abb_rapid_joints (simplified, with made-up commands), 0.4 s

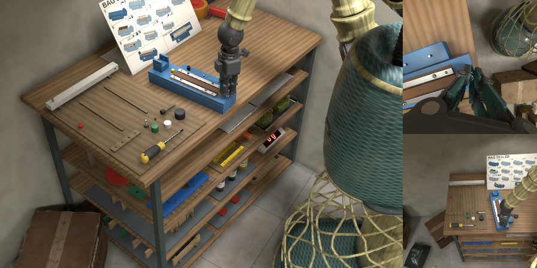R joints 158 13 -7 139 -29 -20 -4, 483 -305 90, 0 0 -100, -35 94 0, 8. Torso joints 581. Base. Camera 601 1131 1276, -1 -71 -70, -100 1 0
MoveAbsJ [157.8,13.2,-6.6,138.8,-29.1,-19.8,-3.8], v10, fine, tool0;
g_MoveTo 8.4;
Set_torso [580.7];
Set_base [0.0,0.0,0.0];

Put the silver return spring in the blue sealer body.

MoveAbsJ [157.9,13.2,-6.6,138.8,-29.1,-19.9,-3.8], v10, fine, tool0;
g_MoveTo 19.6;
